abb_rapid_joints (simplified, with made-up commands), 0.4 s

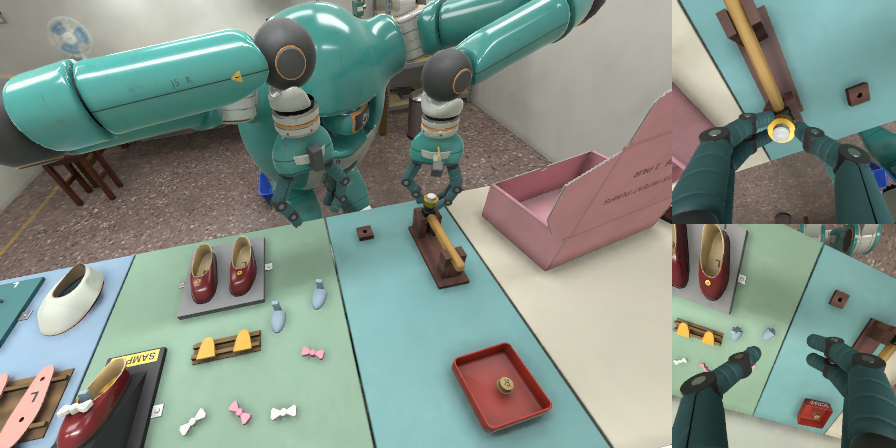R joints 124 89 -69 136 112 -92 -15, 368 -215 182, -1 0 -100, -2 100 0, 50, tips 0 -34 145, 12 33 147, -12 33 146. L joints 132 50 -87 119 -80 79 -42, 405 23 105, 1 0 -100, -75 -67 0, 19, tips 0 18 144, 12 -18 146, -12 -19 146. Torso joints 308. Base. Camera 727 -362 507, -65 33 -69, 54 84 -10
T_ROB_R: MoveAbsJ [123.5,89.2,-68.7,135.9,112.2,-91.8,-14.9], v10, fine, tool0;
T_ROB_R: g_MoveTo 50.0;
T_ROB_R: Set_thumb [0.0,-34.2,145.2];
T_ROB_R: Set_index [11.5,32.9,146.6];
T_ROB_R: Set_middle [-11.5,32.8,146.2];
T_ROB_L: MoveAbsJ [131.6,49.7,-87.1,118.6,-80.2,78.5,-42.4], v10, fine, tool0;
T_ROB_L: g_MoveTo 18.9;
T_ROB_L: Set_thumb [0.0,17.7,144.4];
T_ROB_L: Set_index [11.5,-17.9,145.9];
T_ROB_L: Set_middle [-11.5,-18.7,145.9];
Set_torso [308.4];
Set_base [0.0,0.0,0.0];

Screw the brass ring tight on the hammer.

T_ROB_R: MoveAbsJ [123.5,89.2,-68.7,135.8,112.2,-91.9,-14.9], v10, fine, tool0;
T_ROB_R: g_MoveTo 50.4;
T_ROB_R: Set_thumb [0.0,-34.3,145.2];
T_ROB_R: Set_index [11.5,33.1,146.6];
T_ROB_R: Set_middle [-11.5,33.4,146.1];
T_ROB_L: MoveAbsJ [129.0,49.7,-84.1,118.7,-81.4,81.0,-94.9], v30, fine, tool0;
T_ROB_L: g_MoveTo 3.9;
T_ROB_L: Set_thumb [0.0,-7.9,131.8];
T_ROB_L: Set_index [11.5,2.2,137.7];
T_ROB_L: Set_middle [-11.5,1.5,137.9];
